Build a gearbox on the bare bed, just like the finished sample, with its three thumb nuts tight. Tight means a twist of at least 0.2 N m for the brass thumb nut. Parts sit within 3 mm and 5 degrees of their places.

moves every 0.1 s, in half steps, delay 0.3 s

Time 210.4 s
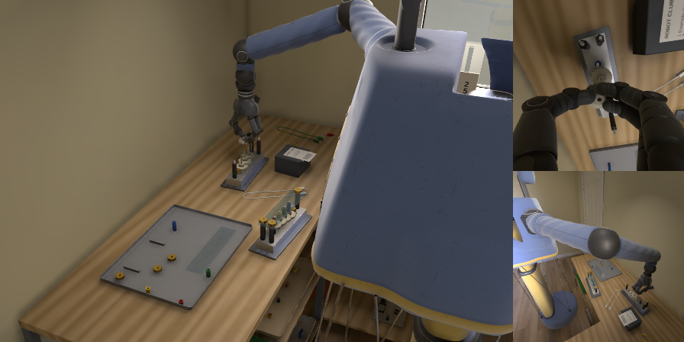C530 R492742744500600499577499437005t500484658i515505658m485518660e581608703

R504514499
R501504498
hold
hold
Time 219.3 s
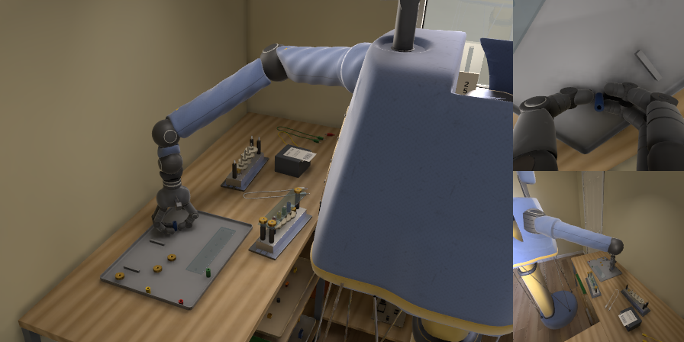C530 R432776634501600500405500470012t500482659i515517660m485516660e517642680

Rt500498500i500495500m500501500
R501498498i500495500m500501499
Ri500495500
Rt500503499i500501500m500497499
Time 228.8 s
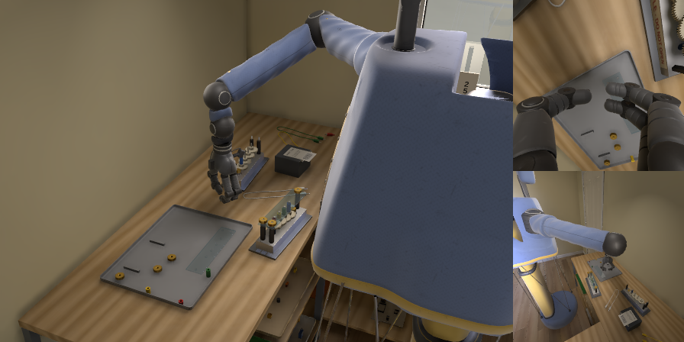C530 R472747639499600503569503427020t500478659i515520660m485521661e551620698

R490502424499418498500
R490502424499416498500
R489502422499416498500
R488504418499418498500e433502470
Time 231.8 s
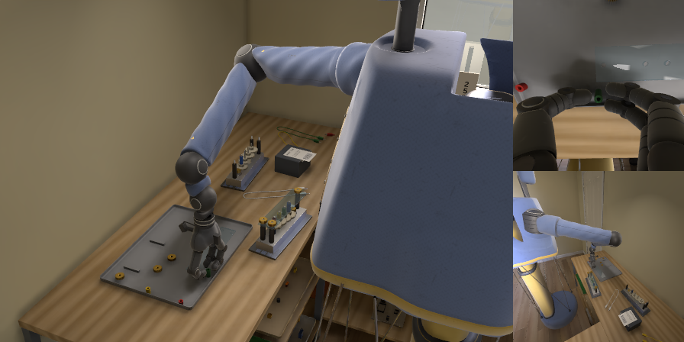C530 R463774577501600499549500587020t500478659i515520660m485521661e498638667

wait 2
Rt500505500i500495500m500494500
hold
Rt500505500i500495500
Rt500504500i500495500m500494500
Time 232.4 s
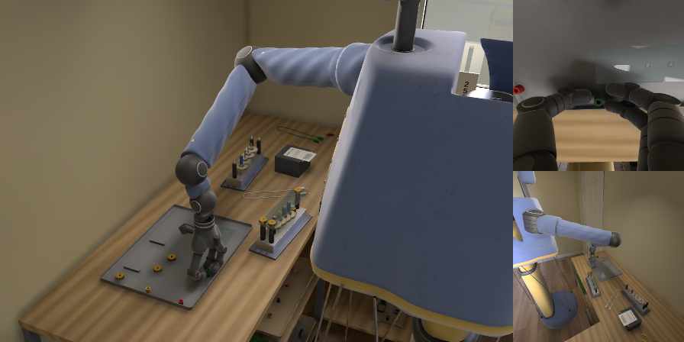C530 R463775577500600499549500587020t500478659i515520660m485521661e498640667

Rt500503500i500495500m500494500
Rt500499500i500495500m500499499
Ri500495500
R501498498i500495500
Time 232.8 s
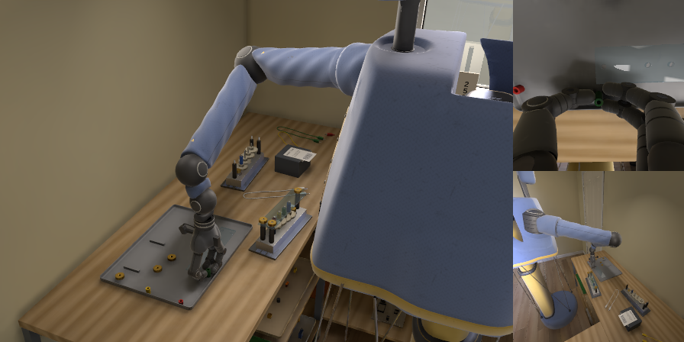C530 R463775577500600499549500587008t500483659i515515660m485515661e498640667

Rt500503498i500500499m500497499
Rt500504498i500500499m500495499
hold
Rt500503499
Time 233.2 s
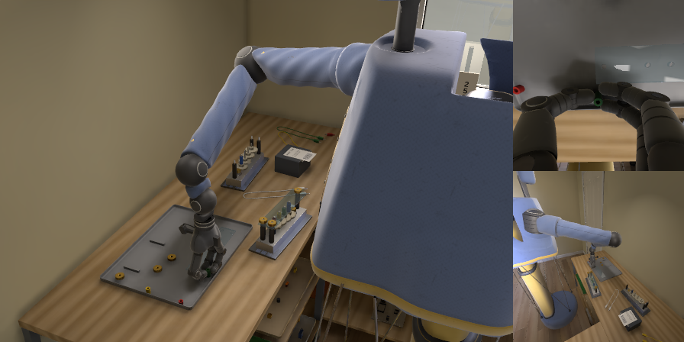C530 R463775577500600499549500587006t500482659i515508660m485514660e498640667

hold
R501486498
R501466498m500496498
R502442499e500462508
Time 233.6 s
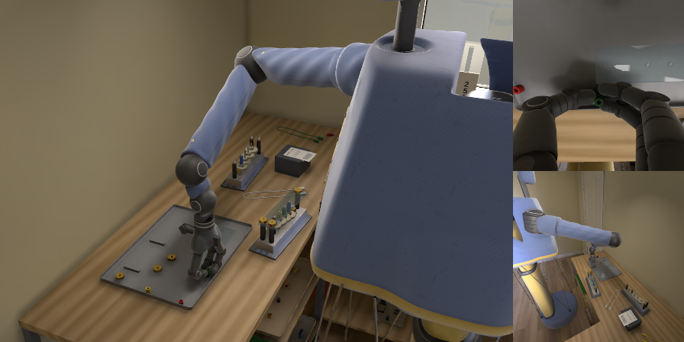C530 R463775577500600499549500587003t500484658i515509659m485512661e498640667

R501422502e502446514
R503416518e516440525
R509424545502502499500
R515438579502510499500
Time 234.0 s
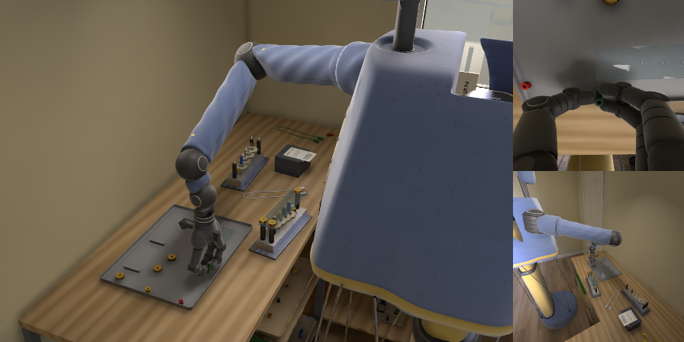C530 R463769578500600499549500587003t500485658i515509659m485513661e498635668

R520454609499522498500
R525468626499534498500e616468576
R525480632500542500500e620474569
R524486631502546499500
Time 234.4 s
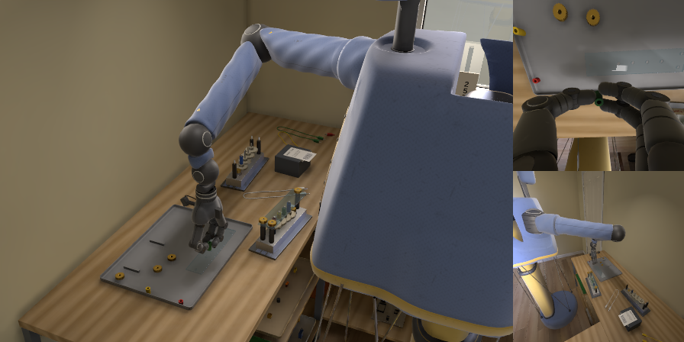C530 R465752590500600500553500585003t500485658i515509659m485513661e512622681

R524488631502548499500
R522486631502550499500
R525490632500554500500e616488539
R525490632500556500500e605484529
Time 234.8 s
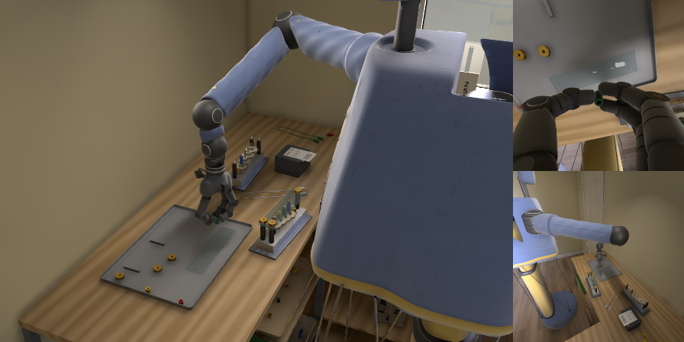C530 R470748618500600500576500565003t500485658i515509659m485513661e537617694

R525488632502556499500
R524486631502558499500
R524488631502558499500
R525488632502556499500
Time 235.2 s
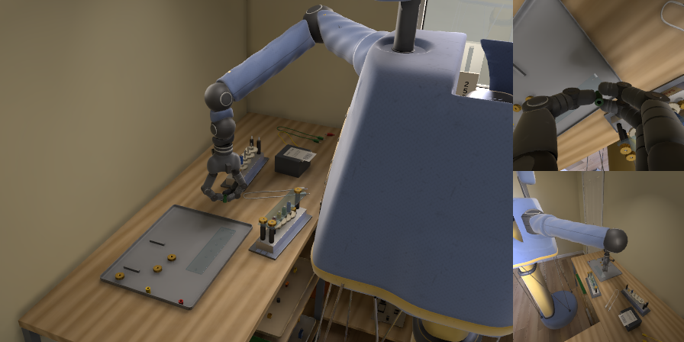C530 R475747646500600499595500530003t500485658i515509659m485513661e559614700

R523488633502556499500e567494507
R524488631502556499500e556494504
R522486631502552501500e545496503
R526488630502550499500e536498502
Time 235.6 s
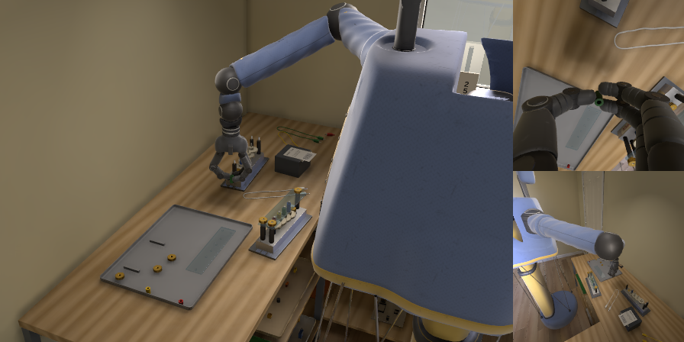C530 R481745675501600499599499488003t500485658i515509659m485513661e576614703

R525488632502546499500e527498500
R524490631502542499500
R523492627502538501500
R523498612502528501500
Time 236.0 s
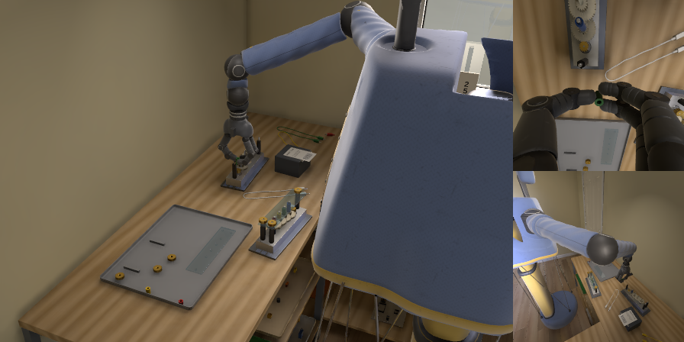C530 R486743703501600499588499452003t500485658i515509659m485513661e585613703

R518506589502516499500
R510516555504506499500
R503524524
R503522503
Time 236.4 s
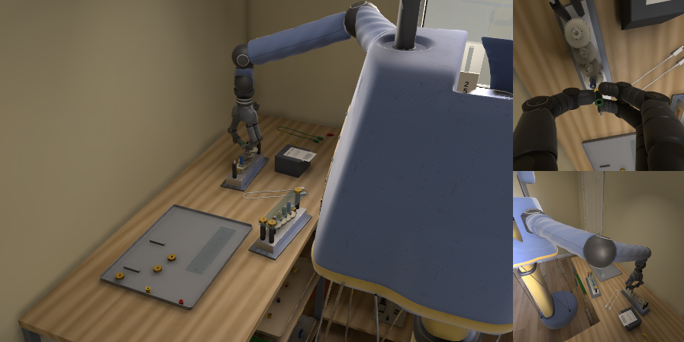C530 R490743729500600498574499432003t500485658i515509659m485513661e586614703

R501508498
R501498496
hold
hold
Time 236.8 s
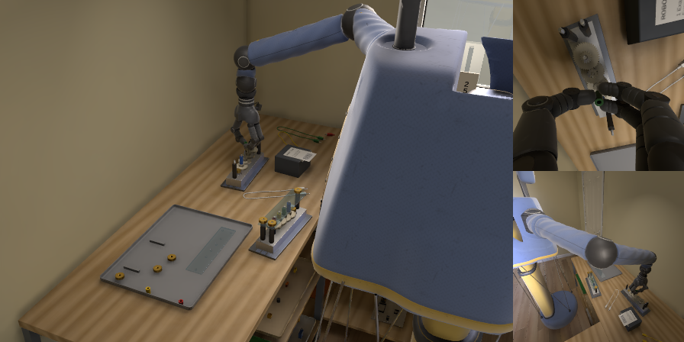C530 R491748735501600500573499431003t500485658i515509659m485513661e585615703

hold
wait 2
R499496496491500498500
R494496495483500499500t500502500m500495498
R494502495485500498500
